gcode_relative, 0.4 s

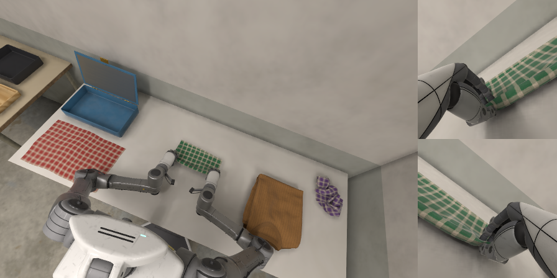R 558 -140 827, 42 0 -91, 91 0 42, 3, tips 17 43 133, 25 61 135, 7 63 136, -11 60 131. L 559 105 826, 42 0 -91, -91 0 -42, 8, tips 17 -39 134, 25 -63 136, 6 -63 135, -11 -63 132. Base. Camera 142 -114 1982, 48 6 -87, 36 -92 14

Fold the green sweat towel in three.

T1 G91 G1 X-1.2 Y0.3 Z3.2 A0.0 B0.0 C0.0 S15.0
T1 M100 (thumb) -0.2 -5.2 0.6
T1 M100 (index) 0.1 3.9 0.8
T1 M100 (middle) 0.0 2.7 0.3
T1 M100 (ring) 0.0 2.4 -0.1
T2 G91 G1 X-0.3 Y-0.1 Z2.9 A0.0 B0.0 C0.0 S16.5
T2 M100 (thumb) -0.4 2.2 -0.1
T2 M100 (index) 0.0 -3.2 0.1
T2 M100 (middle) 0.0 -3.4 0.5
T2 M100 (ring) 0.0 -2.5 0.0
